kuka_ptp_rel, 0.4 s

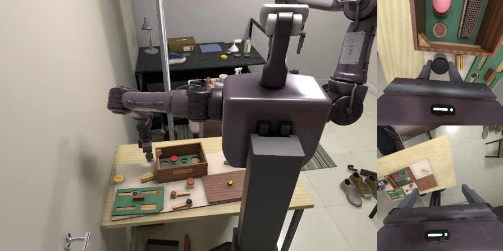R joints 159 9 -139 84 -77 70 142, 475 -121 1457, 0 0 -100, 0 -100 0, 110. L joints 71 81 -114 85 -47 0 20, 343 522 913, 0 0 -100, -97 -26 0, 41. Torso joints 923. Base. Camera -655 174 1878, 80 10 -60, 10 -99 -3

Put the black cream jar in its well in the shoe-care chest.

R: PTP_REL {A1 -0.13, A2 -0.13, A3 -0.15, A4 -0.21, A5 0.06, A6 0.07, A7 -0.11}
L: PTP_REL {A1 4.61, A2 4.83, A3 5.00, A4 8.27, A5 -9.67, A6 -3.20, A7 2.03}
L: GRIP(31.0)
